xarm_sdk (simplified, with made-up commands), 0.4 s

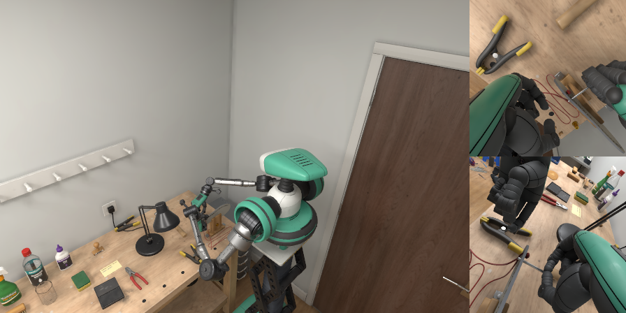R 486 125 150, -17 10 -98, 6 99 9, 0, tips 18 38 106, 19 51 108, 7 45 63, -10 43 56, -22 41 52. L 403 144 181, -1 -90 -44, -14 -43 89, 6, tips 17 -32 106, 18 -63 108, 7 -43 74, -10 -40 66, -21 -39 60. Base. Camera -566 968 1406, 58 -62 -52, -72 -70 3
right.set_servo_cartesian([486.1, 125.4, 150.1, 174.9, -10.1, 177.2])
right.set_gripper_position(0)
right.move_thumb(17.8, 38.0, 106.4)
right.move_index(19.1, 50.7, 108.4)
right.move_middle(6.7, 45.2, 63.1)
right.move_ring(-9.9, 43.1, 56.4)
right.move_little(-21.8, 41.3, 51.6)
left.set_servo_cartesian([403.0, 144.0, 180.9, 116.1, -6.9, -3.7])
left.set_gripper_position(56)
left.move_thumb(17.4, -31.8, 106.0)
left.move_index(18.1, -62.9, 108.3)
left.move_middle(6.6, -43.5, 74.0)
left.move_ring(-9.9, -40.0, 65.9)
left.move_little(-21.2, -38.8, 59.6)
base.move(0.0, 0.0, 0.0)

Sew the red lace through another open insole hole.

right.set_servo_cartesian([497.7, 105.2, 167.6, 174.2, -9.3, 161.3])
right.move_thumb(19.8, 54.0, 96.4)
right.move_index(23.1, 34.8, 96.3)
right.move_middle(6.7, 45.3, 62.9)
right.move_ring(-9.9, 43.3, 55.9)
right.move_little(-21.2, 41.4, 52.4)
left.set_servo_cartesian([391.9, 149.0, 215.3, 123.5, -11.6, -20.1])
left.set_gripper_position(62)
left.move_thumb(17.4, -31.3, 106.0)
left.move_middle(6.6, -43.5, 74.2)
left.move_ring(-10.0, -39.9, 66.2)
left.move_little(-20.9, -38.8, 59.6)
base.move(-0.1, 0.1, 0.0)
